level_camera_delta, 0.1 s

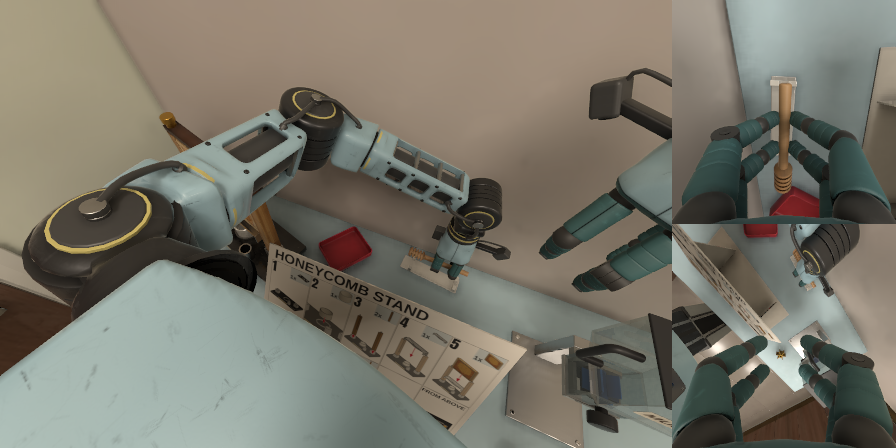R 237 226 116, 0 100 0, 88 0 48, 33, tips 18 -25 131, 19 25 131, -19 25 131, -19 -25 131. L 252 574 264, 7 100 -3, -47 1 -88, 6, tips 19 12 130, 19 -11 131, -19 -11 130, -19 11 131. Base. Camera 1517, 0 84 55, 100 0 0

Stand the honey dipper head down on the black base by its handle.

R499500500500500500500i500500500m500500500r500500500 L483426496491493483494t500489495i500518492m500517492r500483492 B500500500
